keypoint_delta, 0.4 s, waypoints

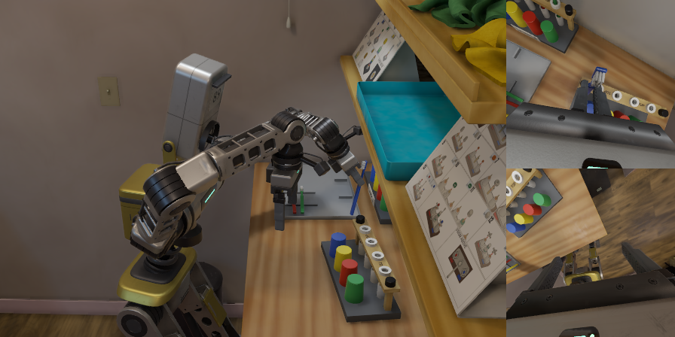R 71 701 1153, 0 100 0, -29 0 -96, 110. L 311 832 1546, 53 84 13, 24 0 -97, 11. Base. Camera 1932, 0 46 89, 100 1 0

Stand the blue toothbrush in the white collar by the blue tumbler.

R500500500 L499520470528478487538478480 B500500500
